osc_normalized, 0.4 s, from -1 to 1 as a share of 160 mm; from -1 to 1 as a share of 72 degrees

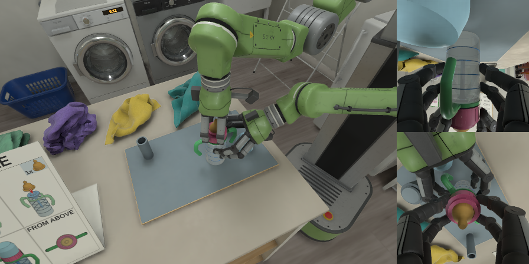R 558 -248 141, 1 -1 -100, 79 61 0, 41, tips 19 -28 146, 18 29 146, -18 28 146, -18 -27 146. L 552 -243 81, 72 -49 -49, 56 83 0, 48, tips 18 32 146, 18 -32 146, -18 -34 146, -18 34 146. Base. Camera 802 7 563, -38 -51 -77, -75 66 -7

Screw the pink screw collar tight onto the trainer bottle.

[-0.004, -0.001, -0.003, -0.001, 0.001, -0.354, 0.59, 0.000, 0.000, 0.000, 0.000, 0.000, 0.000, 0.000, 0.000, 0.000, 0.000, 0.000, 0.000, 0.000, 0.000, 0.000, 0.000, 0.000, 0.000, 0.48, 0.000, 0.000, 0.000, 0.000, 0.000, 0.000, 0.000, 0.000, 0.000, 0.000, 0.000, 0.000, 0.000, 0.000, 0.000]
